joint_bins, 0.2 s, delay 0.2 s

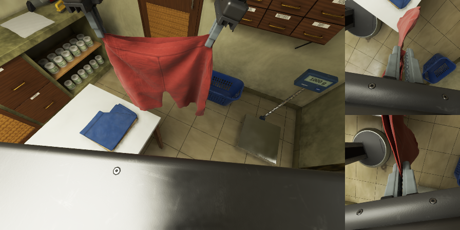R joints 133 17 -118 97 -52 41 -91, 521 -79 568, 0 26 -97, 100 0 0, 4. L joints 141 27 -130 98 -72 42 62, 519 271 584, 0 0 -100, 100 1 0, 10. Torso joints 939. Base. Head 5 62. Camera 115 5 816, 47 4 -88, 9 -100 0

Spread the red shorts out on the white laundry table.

128 128 129 129 128 128 129 12 129 129 128 130 128 127 129 12 128 134 128 139 128 128
